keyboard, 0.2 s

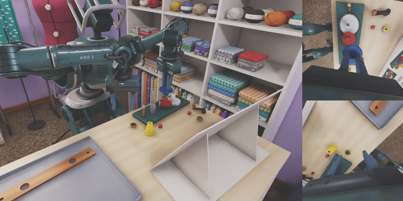R -90 393 614, 1 100 1, -100 1 -5, 60. L 84 376 768, -1 100 -1, 57 0 -82, 19. Base. Camera 520, 2 51 86, 100 -4 0

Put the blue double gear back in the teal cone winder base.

R> a32 f10 s34 e7 L> a14 f7 w4 q5 x19
